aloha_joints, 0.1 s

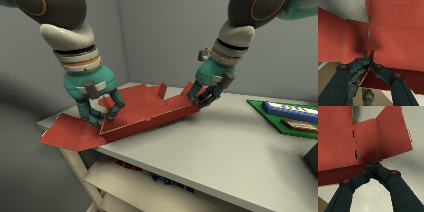R joints 84 56 -79 113 -118 70 -24, 503 -122 916, 41 8 -91, 26 -97 3, 0, tips 0 1 142, 12 -4 142, -12 7 146. L joints 99 56 -99 119 -111 67 27, 444 139 900, 31 4 -95, 42 -90 10, 0, tips 0 3 143, 12 -7 145, -12 -16 148. Torso joints 481. Base. Head 0 28. Camera 199 0 1064, 88 0 -47, 0 -100 0
[1.733, 0.973, -1.722, 2.083, -1.936, 1.172, 0.470, 0.00, 0.000, 0.003, 0.143, 0.012, -0.007, 0.145, -0.012, -0.016, 0.148, 1.466, 0.978, -1.372, 1.965, -2.065, 1.218, -0.425, 0.00, 0.000, 0.001, 0.142, 0.012, -0.004, 0.142, -0.012, 0.007, 0.146, 0.481, 0.000, 0.000, 0.000, 0.002, 0.488]

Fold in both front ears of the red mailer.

[1.728, 0.971, -1.720, 2.074, -1.941, 1.161, 0.472, 0.00, 0.000, -0.022, 0.125, 0.012, 0.017, 0.133, -0.012, 0.018, 0.131, 1.471, 0.969, -1.378, 1.970, -2.059, 1.228, -0.446, 0.02, 0.000, -0.017, 0.144, 0.012, 0.018, 0.146, -0.012, 0.018, 0.146, 0.481, 0.000, 0.000, 0.000, 0.001, 0.488]
